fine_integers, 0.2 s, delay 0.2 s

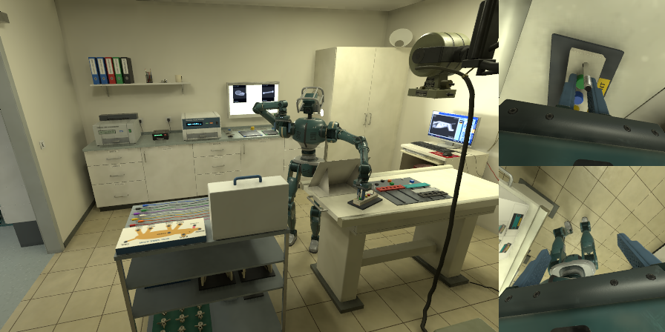R 319 -149 429, 0 0 -100, 0 -100 0, 110. L 541 513 56, 0 1 -100, -48 -88 -1, 19. Base. Camera 2319 569 876, -84 -43 -34, -45 89 -1
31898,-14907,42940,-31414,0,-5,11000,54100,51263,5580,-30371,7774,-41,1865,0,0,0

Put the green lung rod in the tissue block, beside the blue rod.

31926,-14891,42934,-31415,1,1,11000,54108,51279,5491,-30456,7792,-73,3365,-3,4,-1
